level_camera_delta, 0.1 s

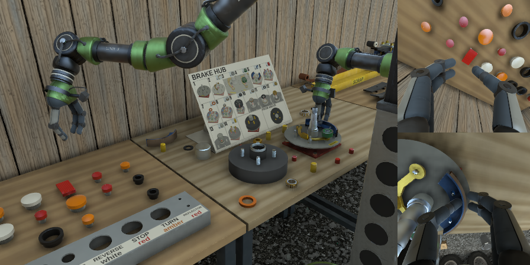R 437 544 1226, 12 99 12, 61 -17 78, 9, tips 0 -12 144, 12 15 146, -12 14 146. L -391 416 923, 0 100 0, -41 0 -91, 30, tips 0 24 145, 12 -23 147, -12 -23 147. Base. Camera 618, -2 43 90, 100 5 0

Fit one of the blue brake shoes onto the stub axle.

R500500500500500500510t500491502i500502500m500502500 L500500500500500500501t500499500i500500500m500500500 B500500500
